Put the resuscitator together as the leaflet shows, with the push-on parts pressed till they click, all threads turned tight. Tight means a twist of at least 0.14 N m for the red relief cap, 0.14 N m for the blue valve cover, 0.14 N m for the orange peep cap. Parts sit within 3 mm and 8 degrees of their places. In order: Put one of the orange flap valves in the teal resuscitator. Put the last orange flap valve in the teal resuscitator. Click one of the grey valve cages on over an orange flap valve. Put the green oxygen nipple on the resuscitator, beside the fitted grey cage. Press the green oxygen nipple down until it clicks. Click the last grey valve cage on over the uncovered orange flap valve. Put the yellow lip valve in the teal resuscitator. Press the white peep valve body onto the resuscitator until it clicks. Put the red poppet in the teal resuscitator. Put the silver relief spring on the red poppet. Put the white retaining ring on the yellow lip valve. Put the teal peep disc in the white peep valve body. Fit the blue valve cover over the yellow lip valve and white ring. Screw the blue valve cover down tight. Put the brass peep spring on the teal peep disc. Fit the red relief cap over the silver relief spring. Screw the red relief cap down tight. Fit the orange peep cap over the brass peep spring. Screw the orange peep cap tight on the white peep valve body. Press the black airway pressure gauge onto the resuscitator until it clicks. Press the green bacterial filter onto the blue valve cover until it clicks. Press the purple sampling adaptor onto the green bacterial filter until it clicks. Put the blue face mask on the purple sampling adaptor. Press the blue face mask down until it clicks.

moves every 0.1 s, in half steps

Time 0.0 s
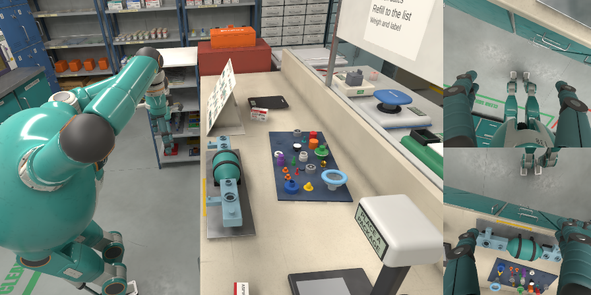C532 R456609436499600500462500593126t500425646i512574647m488574647e441565364 L442647505501600500538499407126t500575645i512426647m488426647e401603565

hold
R497490500e508506501 L500490500
R496472498500500497500e520512502 L499470498500500497500e493482495
R496452498502500496500e521506504 L499450498502500496500e487468490
R495444497e516496507 L499442498e481456487
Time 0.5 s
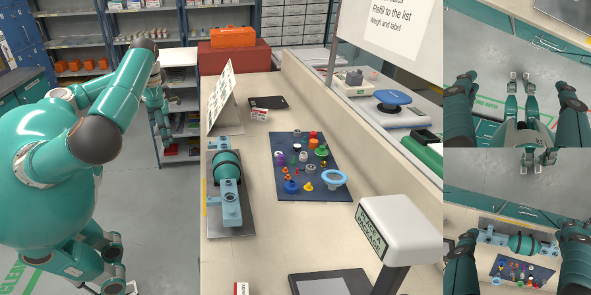C532 R455603436501600500462500592126t500425646i512574647m488574647e444567364 L442640505502600500538499407126t500575645i512426647m488426647e399599564

R496444498e511494514 L499444498502500499500e479450484
R500458500500500500500e508496516 L498460501500500500500e476456483
R505476503498500501500e505502516 L501478502498500501500e473464483
R511498504498500504500e507516518 L504498502498500504500e476480483
R510512502e511526514 L503514500498500504500
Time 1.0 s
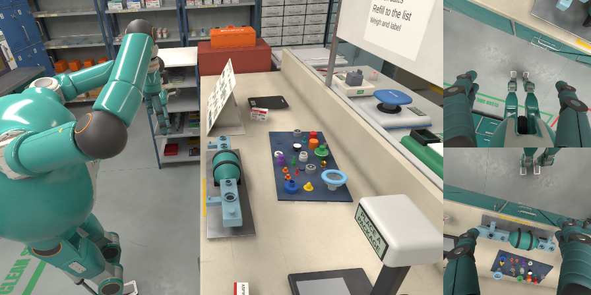C532 R455593436500600500462500592126t500425646i512574647m488574647e446566368 L442631505501600500538500407126t500575645i512426647m488426647e393588559

hold
R501504502498500501500
hold
L497494500500500500500t500499500i500501500m500501500
R499498498 L500490500t500491500i500509500m500509500e499486498
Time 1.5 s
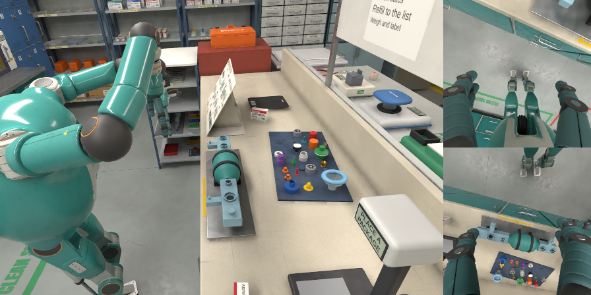C532 R455595436499600500462500592126t500425646i512574647m488574647e447569370 L442632505501600500538499408126t500575645i512426647m488426647e393590559

L501476502501500502500t500488500i500512500m500512500e497466497
L504466515503492500500t500489500i500511500m500511500e493460501
L507466533501478502500t500492500i500511500m500511500e486470509
L512472550500468500500t500493500i500511500m500511500
L516480557500464500500t500494500i500511500m500511500
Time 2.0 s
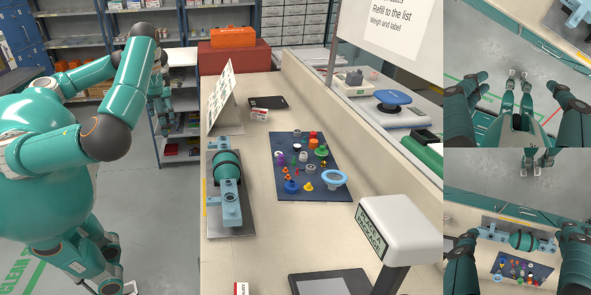C532 R456594436499600500462500592126t500425646i512574647m488574647e447569369 L444624513500600500553500415095t500558646i512446647m488446647e390582561

L516490557500464500500t500494500i500511500m500511500
L514494558500464500500t500494500i500511500m500511500
L514496558502464499500t500493500i500511500m500511500
L514500558502464499500t500492500i500511500m500511500
L514502555502464499500t500491500i500512500m500512500
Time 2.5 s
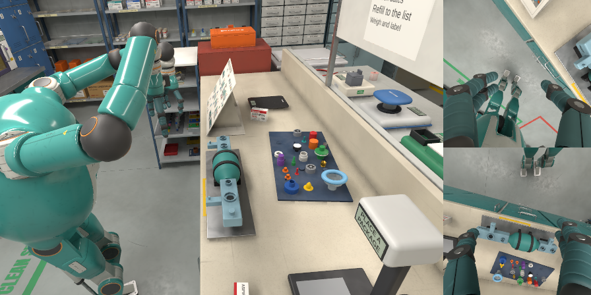C532 R456594436499600500462500592126t500425646i512574647m488574647e447569369 L448624528500600500578500438069t500548646i512462647m488462647e386582565

L516506557500462500500t500491500i500512500m500512500
L514510555500464500500t500491500i500512500m500512500
L513516554500466500500t500490500i500513500m500513500
L511518542502474499500t500489500i500512500m500512500
L507520528502482499500t500488500i500506500m500506500
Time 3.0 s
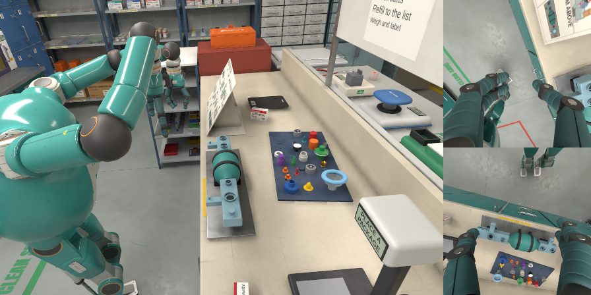C532 R456594436499600500462500592126t500425646i512574647m488574647e447569369 L451627542500600500593500463036t500533646i512480647m488480647e383583568

L502516512t500487499i500504499m500504499
L500508503500498500500t500487499
Lt500487496i500511497m500511497
Lt500497500i500501500m500501500
Lt500491497i500506498m500506498
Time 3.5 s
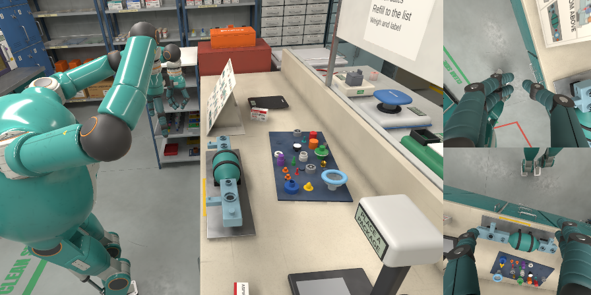C532 R456594436499600500462500592126t500425646i512574647m488574647e447569369 L451629543500600500594500465015t500518644i512486646m488486646e383584569

Lt500501501i500496501m500496501 B500501498
Lt500501501 B501503494
B503507487
Lt500502501 B505511480
B506514473
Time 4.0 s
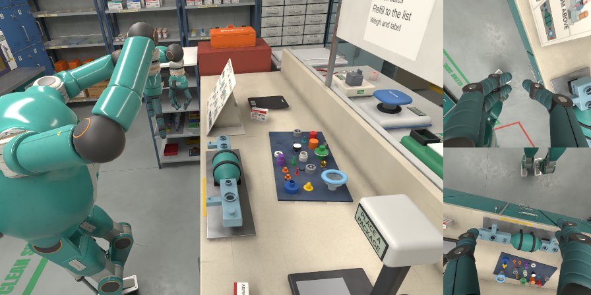C532 R455594435499600500466500594126t500425646i512574647m488574647e444569369 L455629541500600500592500461018t500518645i512483646m488483646e387584570

B507517467
B508521461
B510523456
B511526450
B513528445
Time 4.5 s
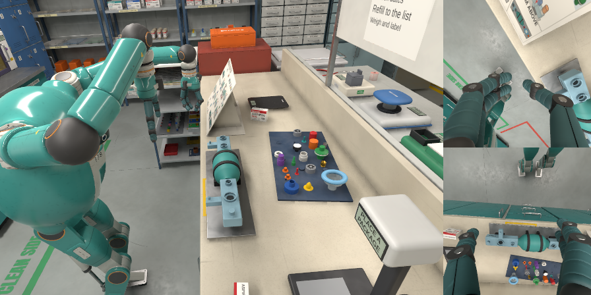C532 R452594431499600500482500598126t500425646i512574647m488574647e431569367 L469629536500600500585500447018t500518645i512483646m488483646e405584575

B514531441
L501500502 B515533437
B515534434
B516535430
B517537429
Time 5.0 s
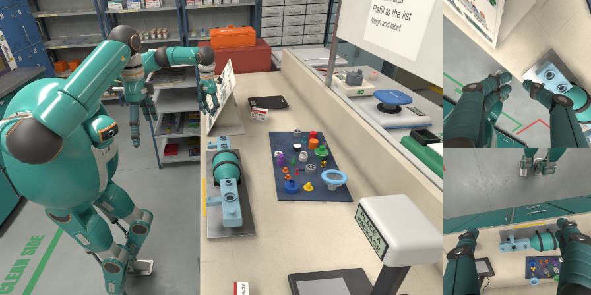C532 R446594425499600500506500600126t500425646i512574647m488574647e411569369 L489629523500600500569500428018t500518645i512483646m488483646e435584577

B517538427
B518538425
B518538425
B518538426
B517538426
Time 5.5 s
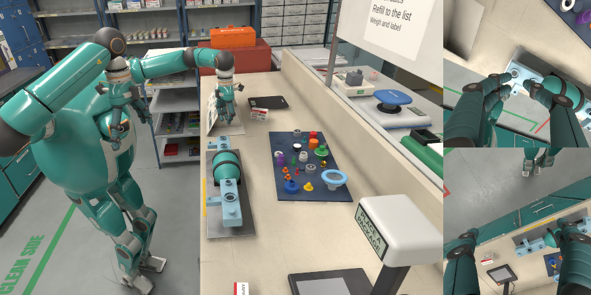C532 R439594421499600500533500594126t500425646i512574647m488574647e390569377 L507629504500600500547500412018t500518645i512483646m488483646e470584570

B517538427
B517537429
B516535432
B515533434
B514532438
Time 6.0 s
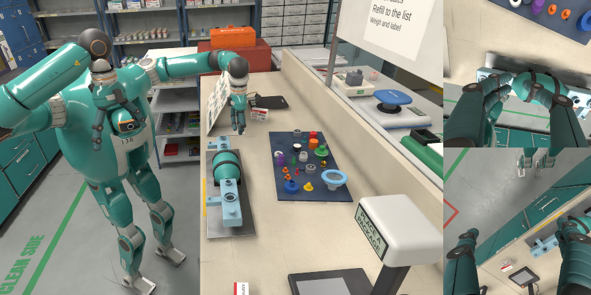C532 R431594420499600501556500583126t500425646i512574647m488574647e372569389 L517629482500600500522500403018t500518645i512483646m488483646e499584555

B513530443
B512527447
B511525452
B510522457
B508519464
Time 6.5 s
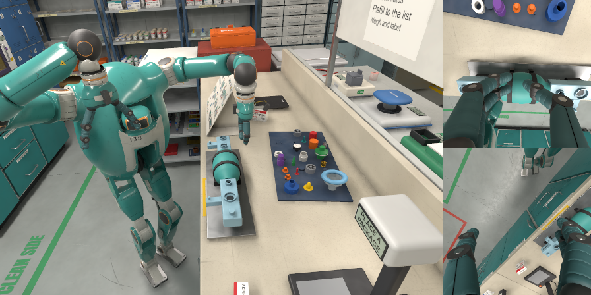C532 R425594420499600501570500571126t500425646i512574647m488574647e361569401 L522629465500600500504500400018t500518645i512483646m488483646e518584540

B506516470
B505513476
B504509482
B502505489
hold
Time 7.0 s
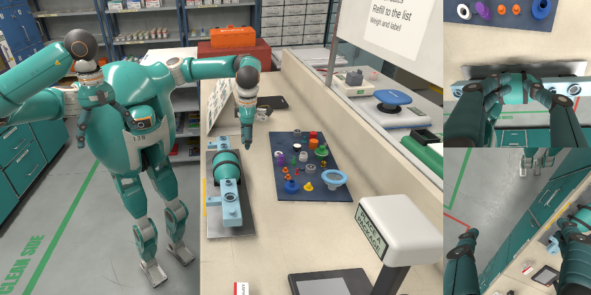C532 R423594420499600501575500566126t500425646i512574647m488574647e357569407 L523629458500600500497500400018t500518645i512483646m488483646e525584532

hold
hold
hold
hold
L500486500
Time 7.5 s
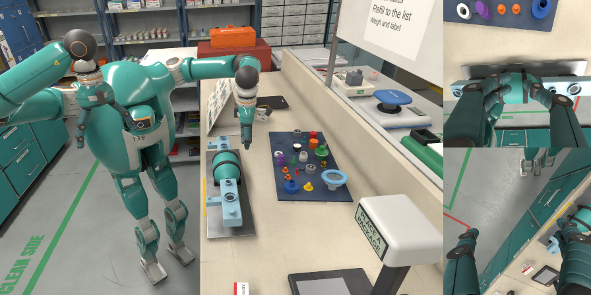C532 R423594420499600501575500566126t500425646i512574647m488574647e357569407 L522629459500600500497500400018t500518645i512483646m488483646e525584532

L504472499500496500500
L523478499500486500500
L542496501500474500500
L555512504500466500500
L559522503500462500500
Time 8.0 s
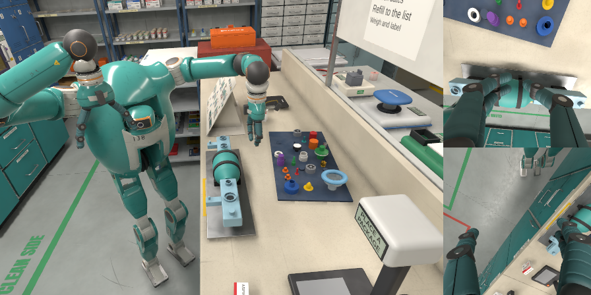C532 R423594420499600501575500566126t500425646i512574647m488574647e357569407 L532627459499600500518500402018t500518645i512483646m488483646e525583532

L559530503500462500500
L558532502502462499500
L558536502500464497500
L558538502499464498500
L559542503500462500500
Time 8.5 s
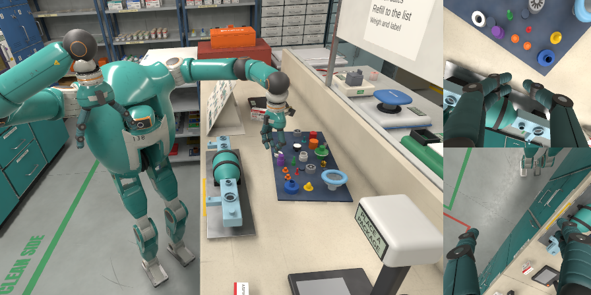C532 R423594420499600501575500566126t500425646i512574647m488574647e357569407 L547636460499600500550500414018t500518645i512483646m488483646e525587531

L558544502500462500500
L551544502500468497500
L542540501500474497500
L531534500500480500500
L521528501499486498500
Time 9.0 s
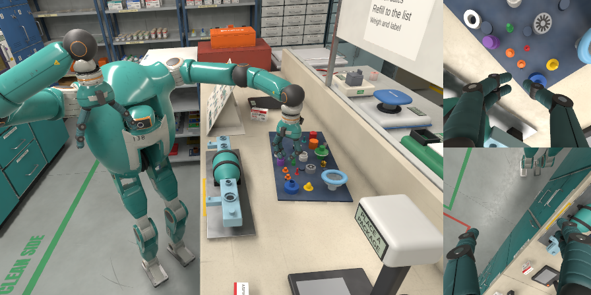C532 R423594420499600501575500566126t500425646i512574647m488574647e357569407 L559647461499600500571501429018t500518645i512483646m488483646e523592526

L510520500
L506512501500498500500
L503506500
hold
hold
hold
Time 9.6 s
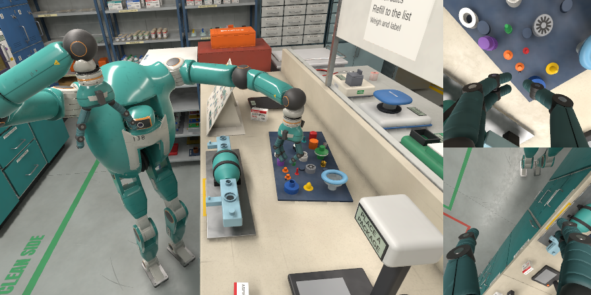C532 R423594420499600501575500566126t500425646i512574647m488574647e357569407 L560649461500600500572500430018t500518645i512483646m488483646e523594525

hold
L500512497
L500524497
L502544496
L505554493
L503556495
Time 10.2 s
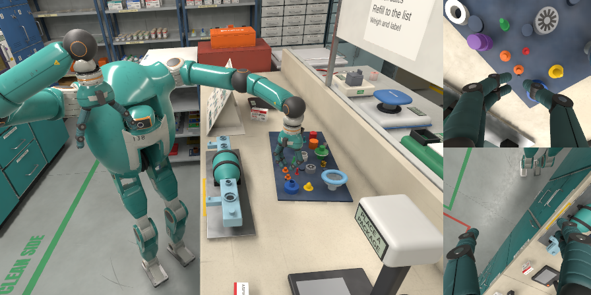C532 R423594420499600501575500566126t500425646i512574647m488574647e357569407 L561657460500600500572500430018t500518645i512483646m488483646e522598523

L502548499t500496500i500503500m500503500
L500536500i500504500m500504500
L500528500t500496500i500504500m500504500
L500516500t500496500i500504500m500504500
L500506500t500496500i500504500m500504500
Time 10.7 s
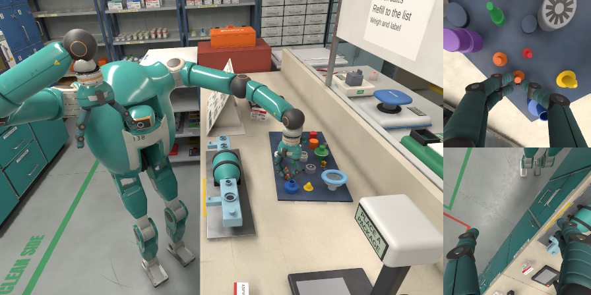C532 R423594420499600501575500566126t500425646i512574647m488574647e357569407 L561667460500600500572500430009t500514645i512487646m488487646e521603522

Lt500496500i500504500m500504500
Lt500501500i500499500m500504500
Lt500501500i500499500m500504500
Lm500504500
Lt500499500i500501500m500499500
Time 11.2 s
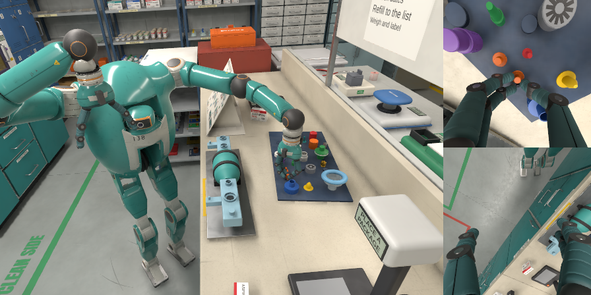C532 R423594420499600501575500566126t500425646i512574647m488574647e357569407 L561667460500600500572500430006t500513646i512487647m488493646e521603522

Lt500495498i500504499m500501499
Lt500494497i500505498m500502498
Lt500495498i500505498m500503499
hold
Li500505498
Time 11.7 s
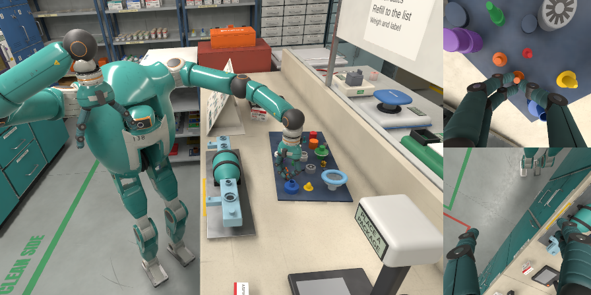C532 R423594420499600501575500566126t500425646i512574647m488574647e357569407 L561667460500600500572500430002t500510645i512488647m488495645e521603522

hold
hold
L500486500
L497470500
L481446495
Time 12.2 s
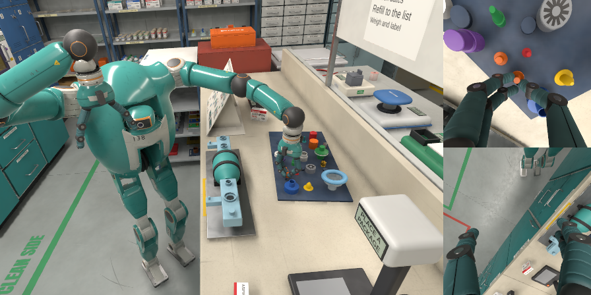C532 R423594420499600501575500566126t500425646i512574647m488574647e357569407 L561664460500600500572500430002t500510645i512488647m488496645e522601523

L462430492
L438428491
L420438491
L410450494
L405456498
